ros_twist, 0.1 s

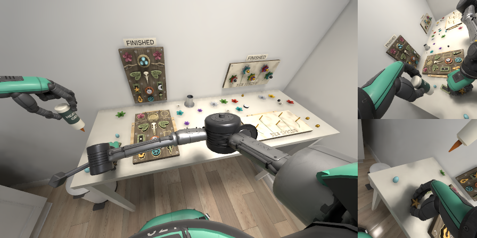R 373 202 15, -1 1 -100, 92 40 -1, 29, tips 15 24 125, 24 69 126, 6 69 125, -10 40 66, -21 39 59. L 444 263 251, 11 -15 -98, -60 77 -19, 28, tips 15 -26 125, 24 -68 125, 6 -68 125, -10 -43 56, -22 -42 51. Base. Head -12 42. Camera 111 -17 498, 68 -15 -72, -21 -98 1

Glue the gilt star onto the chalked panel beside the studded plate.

right_twist: {linear: {x: 0.000, y: 0.000, z: 0.000}, angular: {x: 0.00, y: 0.00, z: 0.00}}
right_gripper: {position: 0.019}
right_thumb: {thumb_x: 0.000, thumb_y: 0.017, thumb_z: -0.004}
right_index: {index_x: 0.000, index_y: -0.023, index_z: 0.000}
right_middle: {middle_x: 0.000, middle_y: -0.019, middle_z: 0.000}
right_ring: {ring_x: 0.000, ring_y: 0.000, ring_z: 0.000}
right_little: {little_x: 0.000, little_y: 0.000, little_z: 0.000}
left_twist: {linear: {x: 0.000, y: 0.000, z: 0.000}, angular: {x: 0.00, y: 0.00, z: 0.00}}
left_gripper: {position: 0.013}
left_thumb: {thumb_x: 0.000, thumb_y: 0.000, thumb_z: 0.000}
left_index: {index_x: 0.000, index_y: 0.000, index_z: 0.000}
left_middle: {middle_x: 0.000, middle_y: 0.000, middle_z: 0.000}
left_ring: {ring_x: 0.000, ring_y: 0.000, ring_z: 0.000}
left_little: {little_x: 0.000, little_y: 0.000, little_z: 0.000}
cmd_vel: {linear: {x: 0.000, y: 0.000}, angular: {z: 0.00}}
head: {pan: 0.00, tilt: 0.00}
